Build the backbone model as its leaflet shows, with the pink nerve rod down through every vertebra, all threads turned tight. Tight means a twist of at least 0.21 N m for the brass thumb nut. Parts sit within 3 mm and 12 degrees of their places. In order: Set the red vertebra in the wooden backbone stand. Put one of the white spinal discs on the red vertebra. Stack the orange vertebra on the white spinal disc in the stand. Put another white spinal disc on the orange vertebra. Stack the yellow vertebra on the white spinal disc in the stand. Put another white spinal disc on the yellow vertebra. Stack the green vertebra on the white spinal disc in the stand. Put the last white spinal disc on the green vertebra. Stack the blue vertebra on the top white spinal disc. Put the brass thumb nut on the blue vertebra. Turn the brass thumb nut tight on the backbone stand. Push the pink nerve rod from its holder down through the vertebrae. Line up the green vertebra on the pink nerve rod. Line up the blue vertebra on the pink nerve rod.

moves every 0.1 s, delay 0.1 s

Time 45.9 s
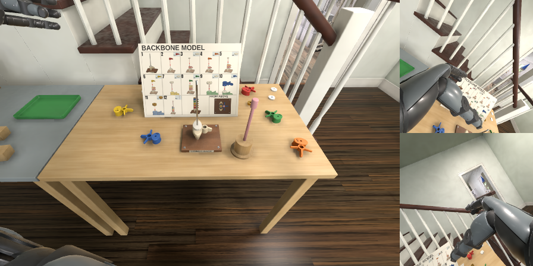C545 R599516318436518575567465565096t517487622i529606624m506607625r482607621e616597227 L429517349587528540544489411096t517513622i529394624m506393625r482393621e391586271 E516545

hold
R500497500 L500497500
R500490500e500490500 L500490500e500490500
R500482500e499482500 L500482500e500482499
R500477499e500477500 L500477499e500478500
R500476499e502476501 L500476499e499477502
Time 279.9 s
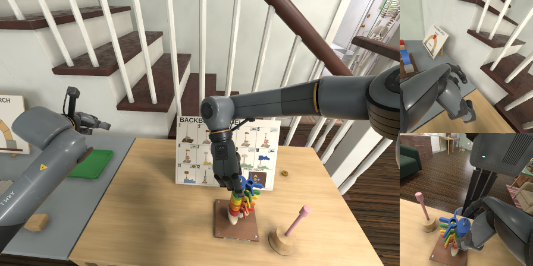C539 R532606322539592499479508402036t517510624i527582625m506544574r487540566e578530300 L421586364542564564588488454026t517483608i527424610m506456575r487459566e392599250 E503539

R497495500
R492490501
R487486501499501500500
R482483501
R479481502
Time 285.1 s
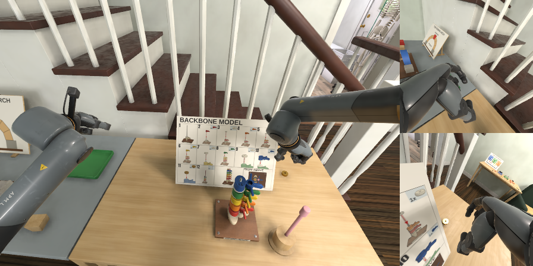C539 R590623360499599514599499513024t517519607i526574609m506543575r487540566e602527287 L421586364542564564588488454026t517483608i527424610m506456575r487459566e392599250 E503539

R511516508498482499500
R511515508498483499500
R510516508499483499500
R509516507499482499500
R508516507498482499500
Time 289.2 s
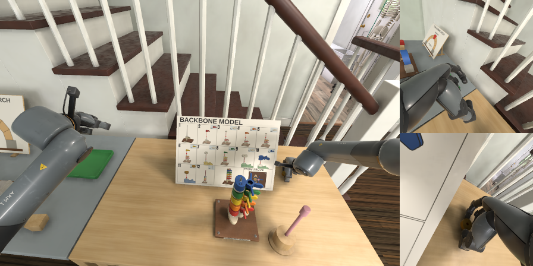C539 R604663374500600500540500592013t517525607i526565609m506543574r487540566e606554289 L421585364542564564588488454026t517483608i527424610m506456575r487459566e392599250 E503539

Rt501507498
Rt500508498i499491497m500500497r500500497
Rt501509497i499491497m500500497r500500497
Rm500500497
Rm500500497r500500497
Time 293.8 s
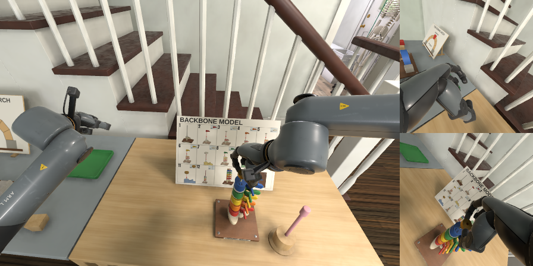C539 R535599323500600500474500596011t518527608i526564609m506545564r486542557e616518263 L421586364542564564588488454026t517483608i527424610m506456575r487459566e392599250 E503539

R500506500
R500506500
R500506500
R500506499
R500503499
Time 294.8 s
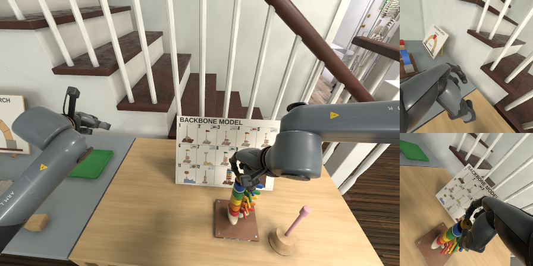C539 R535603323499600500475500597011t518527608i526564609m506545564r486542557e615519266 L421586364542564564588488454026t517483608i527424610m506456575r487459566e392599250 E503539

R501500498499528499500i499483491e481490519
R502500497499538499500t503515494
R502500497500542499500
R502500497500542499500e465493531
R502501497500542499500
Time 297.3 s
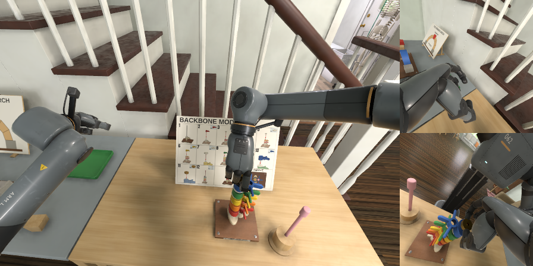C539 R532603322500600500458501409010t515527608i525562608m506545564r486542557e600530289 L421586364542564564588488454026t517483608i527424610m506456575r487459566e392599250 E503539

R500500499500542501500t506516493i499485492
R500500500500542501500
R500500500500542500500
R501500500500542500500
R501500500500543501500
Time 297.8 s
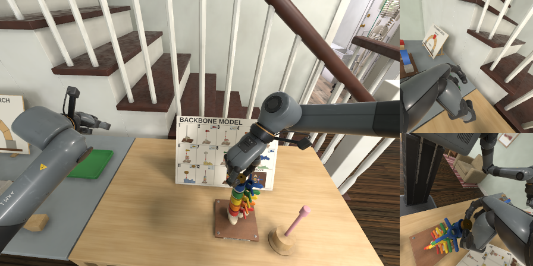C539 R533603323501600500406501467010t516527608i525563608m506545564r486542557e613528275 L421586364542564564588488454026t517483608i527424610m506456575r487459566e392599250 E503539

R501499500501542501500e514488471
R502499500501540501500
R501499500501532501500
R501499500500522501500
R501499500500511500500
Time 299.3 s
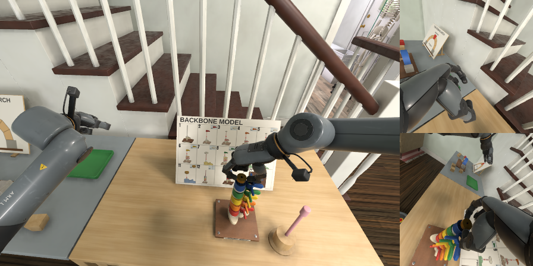C539 R534603323500600500404500527014t516525608i526567610m506545564r486542557e618525266 L421586364542564564588488454026t517483608i527424610m506456575r487459566e392599250 E503539

R498501499500452500500t500499499
R498501499500452501500
R497500499500452501500
R497500499500452500500t501500500i500501500m500499504r500499504e471504533
R498501498500452499500m500499507r500498506
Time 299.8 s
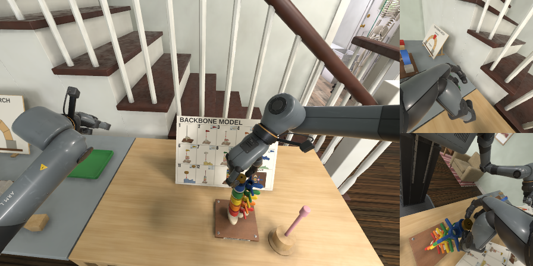C539 R533603323499600500419499441017t516523607i526568609m506544564r486542557e607531283 L421586364542564564588489454026t517483608i527424610m506456575r487459566e392599250 E503539

R498500498500452499500m500499507r500497507
R499500498501452499500m500500506r500499506
R500500498501452499500m500500504e467492519
R500500498501451499500
R500500498501451499500
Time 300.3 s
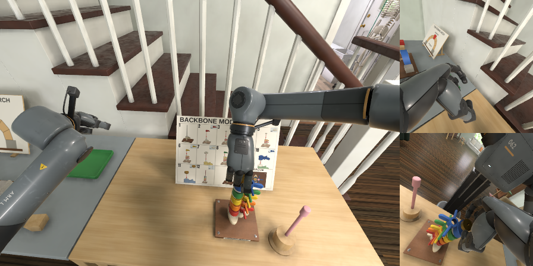C539 R533603322499600500499500400017t517523607i526569609m506543573r487540565e590530295 L421585364542564564588489454026t517483608i527424610m506456575r487459566e392599250 E503539

R501500497501452499500t500500501e476490508
R502500498501452499500
R502500498501452499500
R502499499501452500500t500501500
R503499500501451500500e495484495
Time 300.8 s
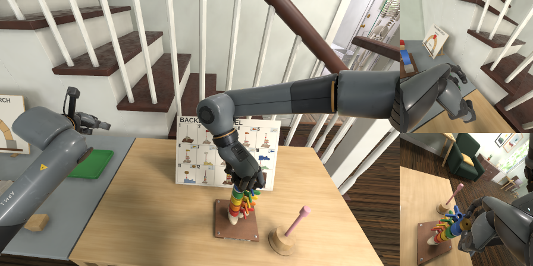C539 R533603320499600499579500438017t517523608i526569609m506543574r487540566e582525297 L421586364542564564588488454026t517483608i527424610m506456575r487459566e392599250 E503539

R503500500502451500500
R502500500501452500500r500500501
R502499500501452500500
R502499500501452500500m500501501e516485485
R502499500500452500500t500503499i500497500
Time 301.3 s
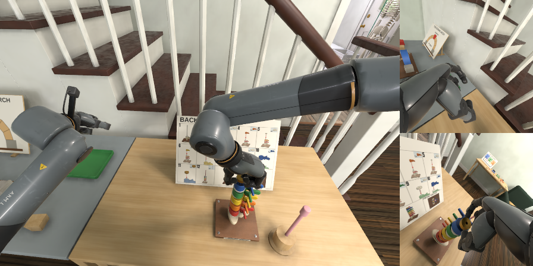C539 R535603321500600500596500527016t517523608i526569609m506543574r487540566e587517291 L422585364542564564588488454026t517483608i527424610m506456575r487459566e392599250 E503539

R502499501500452500500t500505500i500495500
R501500501501455501500
R500500500501465501500t500503500i500501500e525496479
R500499500500479500500t500500499i500497499
R499499500500497500500t500506497i499491496m500500498r500500498
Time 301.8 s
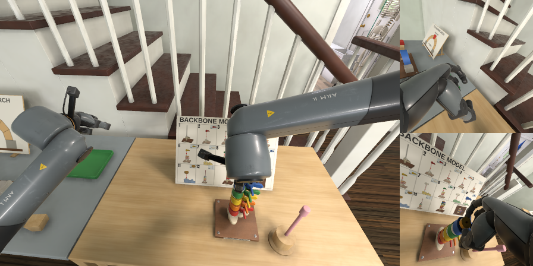C539 R535603322500600501549500587012t517528608i526568609m506544575r487540566e599514281 L421585364542564564588489454026t517483608i527424610m506456575r487459566e391599250 E503539

R498500499500514500500t501511495i499485493m500500497r500500497
R498501499499530500500t502512495i499484492
R498500498499543500500t503512495m500500497r500500497
R498500498500548499500t504514494i499484492m500500497r500500497e468505523
R497500499500549499500t504515494m500500497
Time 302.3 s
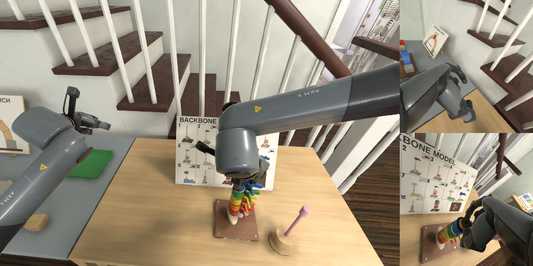C539 R535603321499600500583501556009t516529607i526565608m506544571r487540563e589516290 L421586364542564564588489454026t517483608i527424610m506456575r487459566e392599250 E503539

R498500499500549499500m500500497r500500497
R498501500500549499500m500500497
R499501500499550499500
R499501501499550499500m500500497r500501498e494515509
R499501501499549499500
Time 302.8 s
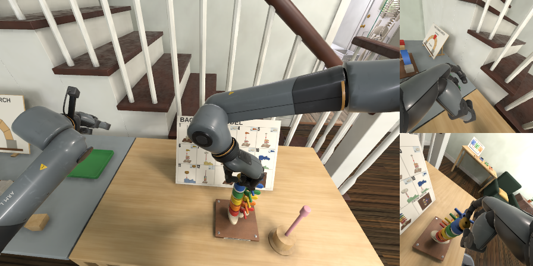C539 R534603320499600500595501468009t515529607i525563608m506544567r487540559e582524297 L422586364542564564588488454026t517483608i527424610m506456575r487459566e392599250 E503539

R499500502500549499500t506516494i499485493m500500497r500501498
R500500502500549499500
R501500502499549499500e514509497
R502500502499550500500t506516493m500501499r500501499
R502500502499550500500
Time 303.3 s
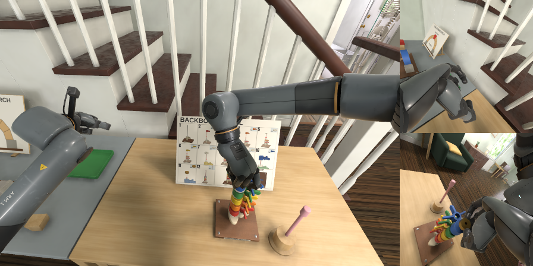C539 R532603321500600501532501405008t515529607i525563609m506544564r487541557e589529296 L422586364542564564588488454026t517483608i527424610m506456575r487459566e392599250 E503539

R503500502499549500500
R504500501499549500500e529501483
R504500501499549500500e531497478
R504500501499549501500
R505500500499549501500
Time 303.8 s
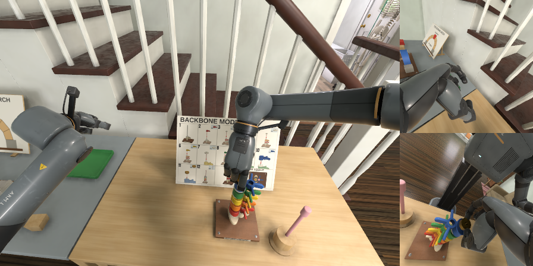C539 R532603323501600501444501417009t514529607i525563609m506545563r486542557e604530286 L422586364542564564588488454026t517483608i527424610m506456575r487459566e392599250 E503539

R505500499499549501500
R506499499499550501500
R506499498499549501500
R505499497499549501500
R505499496499547501500e512484469
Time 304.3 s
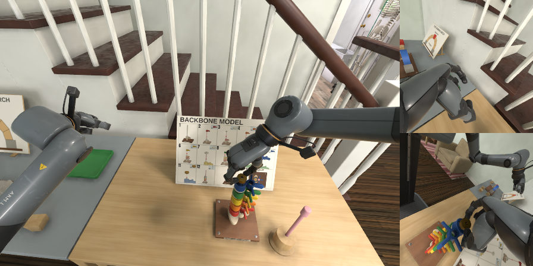C539 R533603324501600501400501494008t514530607i525564609m506545563r486542557e617527269 L422586364542564564588488454026t517483608i527424610m506456575r487459566e392599250 E503539

R504498496500536501500t508516493
R502498496500523501500
R501498496499511501500
hold
R501499495500501500500
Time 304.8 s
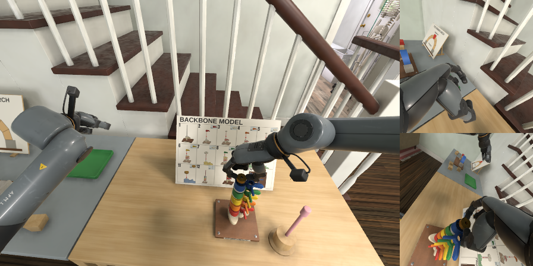C540 R534603324499600500409499541009t515530607i526564609m506545563r486542557e618522263 L421585364542564564588488454026t517483608i527424610m506456575r487459566e392599250 E503539

hold
Ri499483491
Rt505512495i499487494
R501499495499502500500t502504498i500495498
Rt500499500i500501500
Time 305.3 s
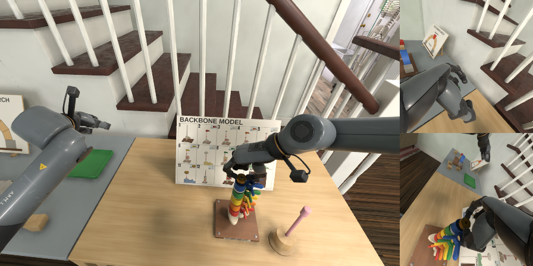C540 R534603324500600501409499542009t515530607i526565610m506545563r486542557e618521262 L422586364542564564588488454026t517483608i527424610m506456575r487459566e392599250 E503539

R500499495499495500500t500498500
R500500496499485500500t500498501i500501500
R499501498499471500500t501498500i500501499
R499502499499458500500t501495501i500503499m500499502r500499502
R498501500500452500500t501496500m500499506r500499505
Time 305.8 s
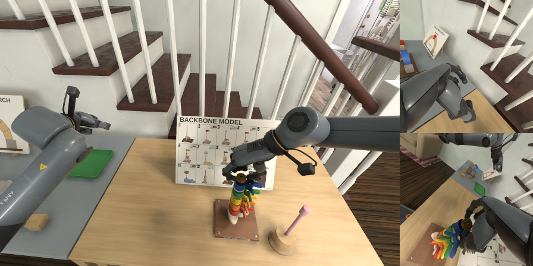C539 R534603323500600500400500501014t515526608i526569610m506545563r487542557e617527269 L421585364542564564588489454026t517483608i527424610m506456575r487459566e392599251 E503539

R497501500500452500500t501497500i500502499m500498507r500499505
R497500499500452500500t501499499i500500499m500499507r500499506e474505535
R498500498500452500500i500499500m500500506r500499505
R498500498500451500500t501500500r500499504
R499500498500451499500m500500503r500500503
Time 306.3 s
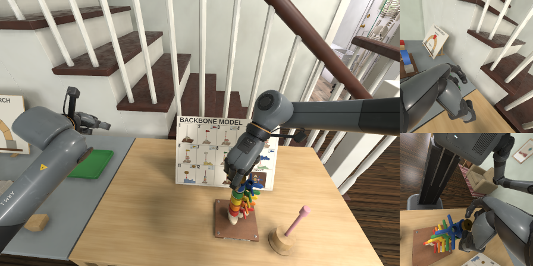C539 R533603322499600500440500420017t517523607i526570609m506544573r487540565e604531287 L421586364542564564588489454026t517483608i527424610m506456575r487459566e392599250 E503539

R499500498500452499500m500500502
R499500498501452499500r500500501e467496520
R500500498501451499500
R500499497501451499500
R501499497501452499500
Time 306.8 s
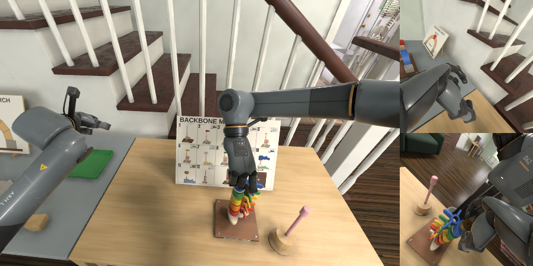C539 R533603321498600500528501404018t517522608i526570609m506544575r487540567e589530296 L422586364542564564588488454026t517483608i527424610m506456575r487459566e392599250 E503539

R502500498501451499500e479488505
R502500498501451499500
R502499498501451499500
R502499499501451499500
R503499500501452500500
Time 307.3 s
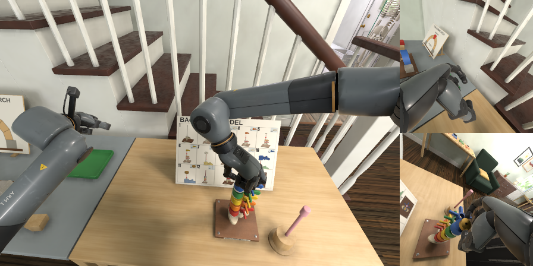C539 R534603320500600500594500465017t517523608i526570609m506544575r487540567e582524297 L422586364542564564588488454026t517483608i527424610m506456575r487459566e392599250 E503539

R503499500501452500500e506483490
R502500500501452500500
R502500500500452500500
R502499501500452500500t500503500i500497500
R502499501501452501500t500505500i500495500e529490477
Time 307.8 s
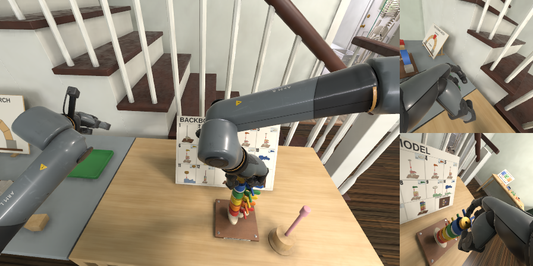C539 R535603321500600500584500554016t517524608i526569609m506544575r487540567e590517289 L422586364542564564588488454026t517483608i527424610m506456575r487459566e392599250 E503539

R501499501501454501500i500495500
R500499500500464500500i500500499
R500499499500479500500i500500499
R499500499500497500500t500501500
R498500499500514500500t500502500
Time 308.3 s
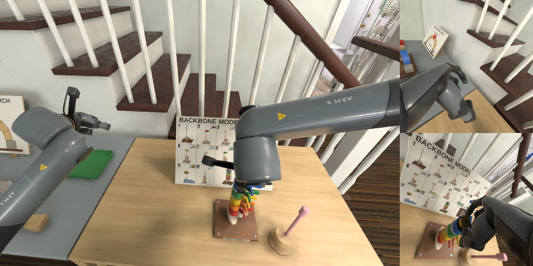C539 R535603321500600500546500589011t517528608i526569609m506544575r487540567e601515281 L421586364542564564588489454026t517483608i527424610m506456575r487459566e392599250 E503539

R498500499500531500500t500502500
R499501499499543500500t500503500e468502524
R499501499499547500500t501503498i500494498m500500499r500500499
R498500499500548499500t502509495i499488495m500500497r500500497
R498500500500549499500t503515492i499485492
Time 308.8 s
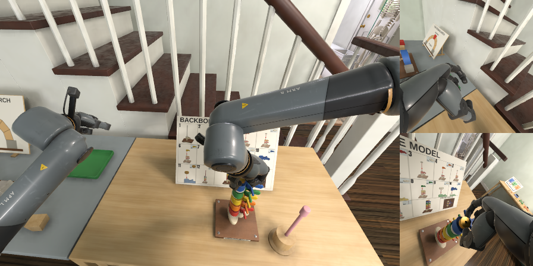C539 R535603321499600500594501533009t517530607i526566609m506544574r487540566e587518292 L422586364542564564588488454026t517483608i527424610m506456575r487459566e392599250 E503539

R499500501499549499500t503514493i499486493m500500497r500500497
R499500501499549500500t504515494i499487494m500500497r500500497e489513510
R499499502500549500500m500500497r500500497
R500499502500549499500m500500497r500500497
R501500502499550499500t505515493i499487494m500500497r500500497
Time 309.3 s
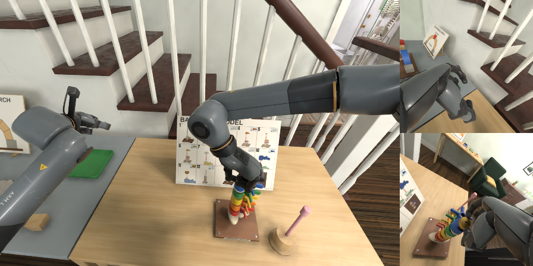C539 R533603320500600501584500445007t515531607i526564608m506544569r487540561e582526298 L422586364542564564588488454026t517483608i527424610m506456575r487459566e392599250 E503539

R502500502499550500500
R502500502500549500500t506515493m500500497r500501497e517509496
R503500502500549500500
R504500501500549500500m500500497 L502499499
R505500501500549501500
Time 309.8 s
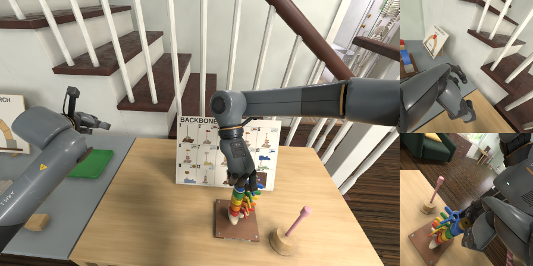C539 R532603321501600501506501400007t514530607i525563608m506544565r487541557e591531295 L422586364542564564588488454026t517483608i527424610m506456575r487459566e393599250 E503539

R505500501499550501500m500501498r500501499e532501481
R506499500499550501500e533499477
R506499500500549500500e534497473
R506499499500549500500e533496470
R506499498500549501500e532495466
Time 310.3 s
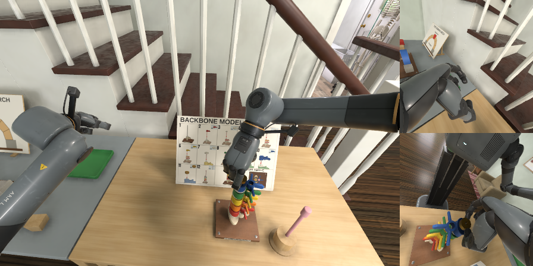C540 R533603323501600500424501435007t513530607i525564608m506545563r486542556e607531283 L422586364542564564588488454026t517483608i527424610m506456575r487459566e393599250 E503539

R506499497500549502500t509516493r500501500e529494464
R506499497500548501500 L501498498
R506499496500549501500
R505498495500546501500
R503498494501535501500
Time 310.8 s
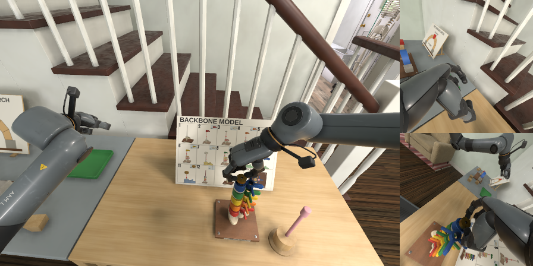C540 R534603324501600500402501521007t515532607i526566609m506545563r486543556e618526266 L422586364542564564588488454026t517483608i527424610m506456575r487459566e392599250 E503539

R502498494501523501500
R501498494500511501500
hold
hold
R499498494500502500500t505511495i499488494
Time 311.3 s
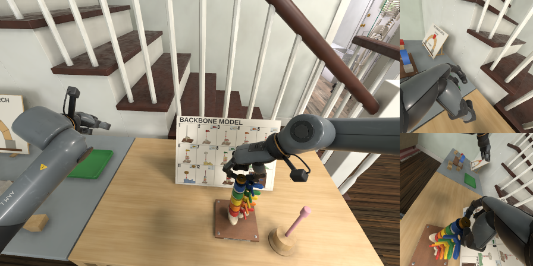C540 R534603324499600500409500541007t515532607i526566609m506545563r486543556e619523262 L421586364542565564588488454026t517483608i527424610m506456575r487459566e392599249 E503539

R499499495t502504498i500496498
R499499495501495500500t500499500i500501500
R499499495501484500500t500499500i500501500
R498500496500470499500t501498500i500501500
R498501498500458499500t501498500i500501500
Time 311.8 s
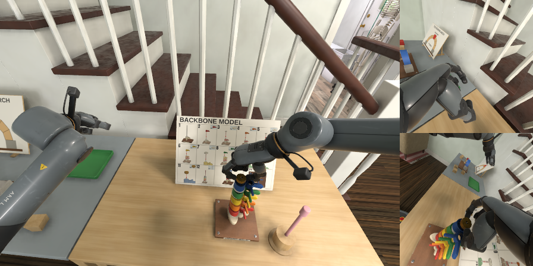C539 R534603323500600500402500519011t514529607i526569610m506545563r486543556e618526266 L421585364542564564588489454026t517483608i527424610m506456575r487459566e392599250 E503539

R498501500500452500500t501497501i500502500e485511531
R497501500500451501500i500503500
R497500499500452500500t500498501i500502500
R498500498500452500500t500499500i500500499
R498500498500452500500t501500499e469502530
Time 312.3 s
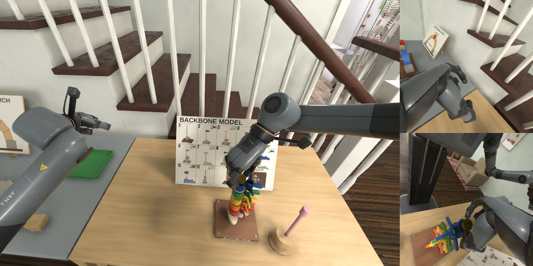C539 R533603322499600500426500433016t515525609i526571609m506545563r486543556e608532283 L421586364542564564588488454026t517483608i527424610m506456575r487459566e392599250 E503539

R499500498500452499500
R499500498501452499500t500502498i500499500
R499500498501451499500
R500500497501451499500t499503498
R500499497501452499500e473493512
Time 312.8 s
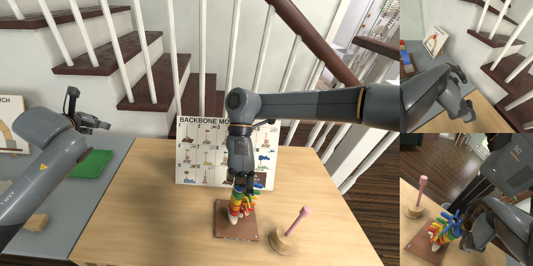C539 R533603321498600500509500400017t516524607i526570609m506545563r486543556e591532295 L421586364542564564588488454026t517483608i527424610m506456575r487459566e392599250 E503539

R501499497501452499500t500504499
R502499497501451499500
R502500497501451499500t500504499e485485501
R503500498501452499500
R503500499502451500500t500504499
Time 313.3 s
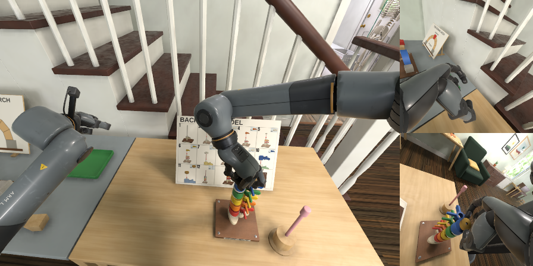C539 R533603320499600499585500448015t515526606i526570609m506545563r486543556e582526297 L422586364542564564588488454026t517483608i527424610m506456575r487459566e392599250 E503539

R504499500502451500500t500503500
R504499500501452500500t500503500
R503499500501452500500
R502499501501452500500t501502500e517485485
R502499501500452501500t503499501i500497500m500499512r500497510
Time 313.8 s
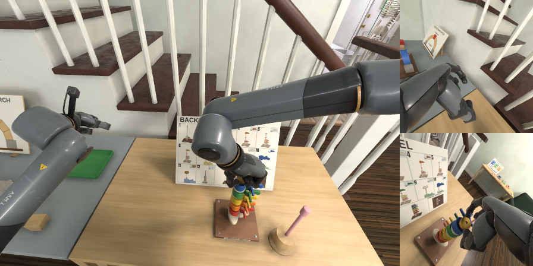C539 R535603321500600500593500537013t515528607i526570609m506545563r486543556e588518292 L422586364542564564588488454026t517483608i527424610m506456575r487459566e392599250 E503539

R502500501500452501500t502497501i499495500
R502500501501454501500e531493474
R501499500501465500500t501502499i500498499m500501502
R499499499500479500500t501510497i499493496m500500497r500500498
R498499500500497500500t502516494i499487493r500500497
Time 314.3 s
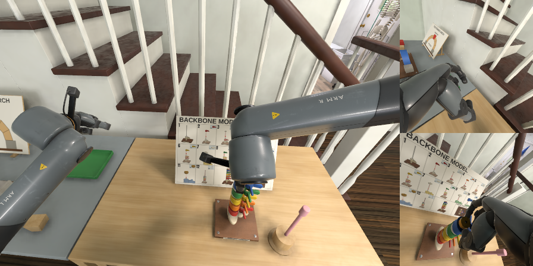C539 R535603322500600500545500589011t518528607i526567609m506544574r487540566e601516281 L421585364542564564588489454026t517483608i527424610m506456575r487459566e391599250 E503539

R498500499500513500500t502514494i499485492m500500497
R498500499500530500500t502514495i499485493m500500497r500500497
R498500499500544500500m500500497r500500497
R498500499500549500500t504514494m500500497e467506524
R498501500500550499500m500500497r500500497
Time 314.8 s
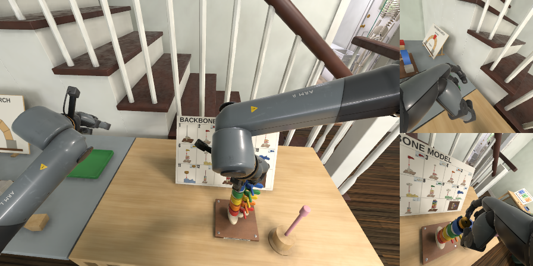C539 R535603321499600500587501550008t515530607i526566608m506544569r487540561e590517290 L422585364542564564588488454026t517483608i527424610m506456575r487459566e392599250 E503539

R498501500500550499500m500500497
R499501501500550499500
R499501501499550499500m500500497r500501498
R499500501500549499500t505516493i499486493e494513508
R500500502500549499500
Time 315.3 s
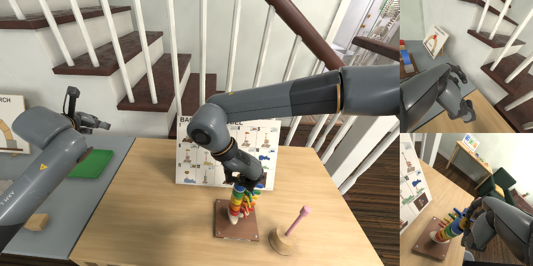C539 R533603320500600501592501461007t515530607i526564608m506544565r487541558e583525297 L422586364542564564588488454026t517483608i527424610m506456575r487459566e392599250 E503539

R500500502499550500500t506516493m500501499r500501499
R501500502499550500500
R502500502499550500500e515510497
R502500502499551500500
R503500501499551500500
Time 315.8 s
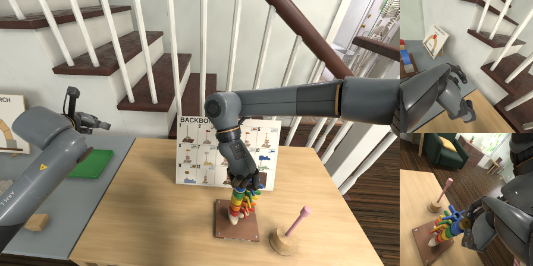C539 R532603321500600501525501403007t514530607i526564608m506545564r487542557e589531296 L422586364542564564588488454026t517483608i527424610m506456575r487459566e393599250 E503539

R504500501499550500500
R505500501499549500500e530501482
R505499500499550500500e531498478
R505499500499550500500e533498474
R505499499499549501500t509516493r500501499e533497470
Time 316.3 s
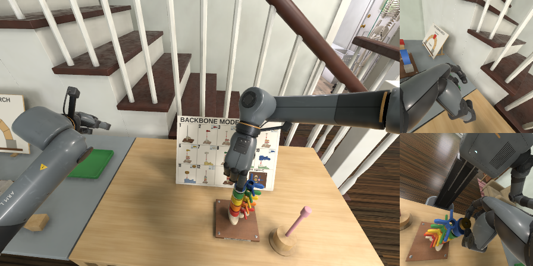C539 R533603323501600501437502422007t513531607i526564608m506545564r487542557e604532286 L422586364542564564588488454026t517483608i527424610m506456575r487459566e393599250 E503539

R505499499499549501500
R505499498499550501500
R506499497499550501500
R505499496499549501500
R504498495499546502500
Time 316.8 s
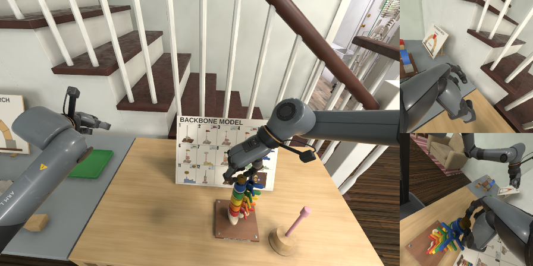C540 R534604324501600501400501503007t515531607i526565608m506545564r486543556e617528269 L422586364542564564588488454026t517483608i527424610m506456575r487459566e392599250 E503539

R503498495500536502500
R502498495500524502500
R500498495499512501500
R500498495
hold
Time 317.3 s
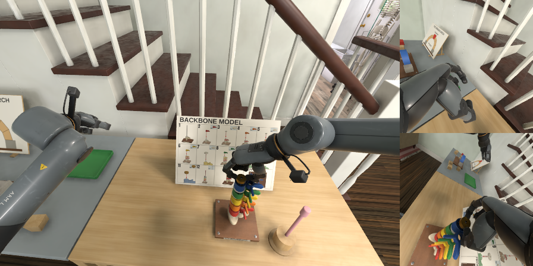C540 R534604324500600501409500541007t516531607i526566609m506545564r486543556e619524262 L421586364542565564588488454026t517483608i527424610m506456575r487459566e392599249 E503539

hold
R500498495499503500500t506512494i499488494
R500499495t502504498i500495498
R499499495500495501500t500499500i500500501
R499499495499485500500t500498500i500501500e499505506
